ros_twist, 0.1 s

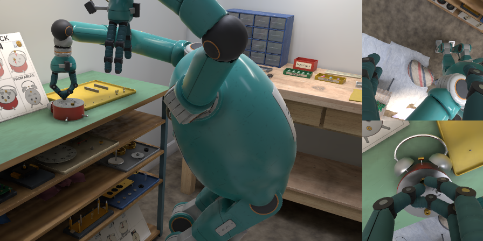R 562 -85 74, 1 -1 -100, -75 -66 0, 0, tips 0 -4 143, 12 10 145, -12 -11 127. L 247 362 328, 0 0 -100, 0 -100 0, 126, tips 0 75 145, 12 -74 147, -12 -74 147. Base. Camera 14 1334 559, 8 -93 -36, -99 -11 6

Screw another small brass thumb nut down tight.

right_twist: {linear: {x: 0.013, y: 0.000, z: 0.004}, angular: {x: 0.03, y: -0.03, z: -2.02}}
right_gripper: {position: 0.000}
right_thumb: {thumb_x: 0.000, thumb_y: 0.000, thumb_z: 0.000}
right_index: {index_x: 0.000, index_y: 0.000, index_z: 0.000}
right_middle: {middle_x: 0.000, middle_y: 0.000, middle_z: 0.000}
left_twist: {linear: {x: 0.000, y: 0.000, z: 0.000}, angular: {x: 0.00, y: 0.00, z: 0.00}}
left_gripper: {position: 0.126}
left_thumb: {thumb_x: 0.000, thumb_y: 0.000, thumb_z: 0.000}
left_index: {index_x: 0.000, index_y: 0.000, index_z: 0.000}
left_middle: {middle_x: 0.000, middle_y: 0.000, middle_z: 0.000}
cmd_vel: {linear: {x: 0.000, y: 0.000}, angular: {z: 0.00}}
